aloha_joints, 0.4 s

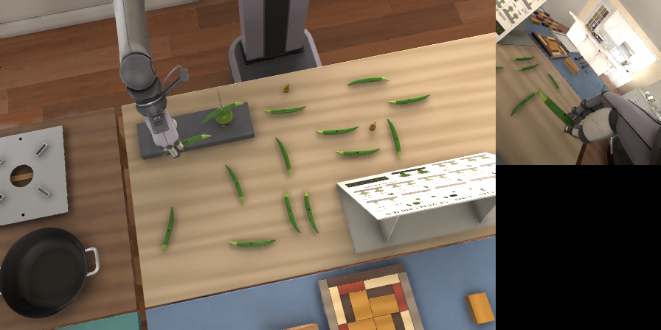R joints 133 67 46 71 -66 -52 -6, 573 -416 202, 5 7 -100, 100 5 6, 6, tips 13 29 104, 21 46 106, 5 48 105, -9 36 47. Torso joints 710. Base. Camera 951 -308 1109, -31 4 -95, 23 97 -3
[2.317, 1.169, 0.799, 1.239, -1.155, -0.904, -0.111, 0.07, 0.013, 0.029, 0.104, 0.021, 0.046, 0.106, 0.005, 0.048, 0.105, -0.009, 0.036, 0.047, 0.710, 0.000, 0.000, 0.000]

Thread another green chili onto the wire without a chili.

[2.310, 1.166, 0.801, 1.229, -1.147, -0.904, -0.120, 0.00, 0.016, 0.044, 0.099, 0.018, 0.037, 0.102, 0.005, 0.043, 0.102, -0.009, 0.036, 0.047, 0.710, -0.018, 0.047, -0.047]
